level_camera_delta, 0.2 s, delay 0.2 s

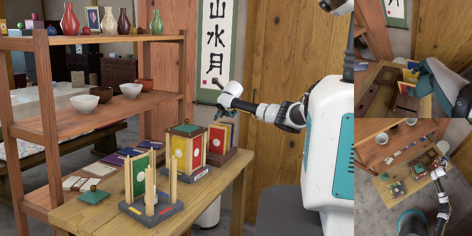R 210 414 1482, -43 85 32, 60 0 80, 25, tips 15 19 124, 16 75 125, 6 43 74, -10 40 66, -21 40 59. Base. Camera 640, 0 27 96, 100 -1 0

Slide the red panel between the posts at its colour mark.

R501511501500501500501t500500500i500499500m500500500r500500500l500500500 B500500500
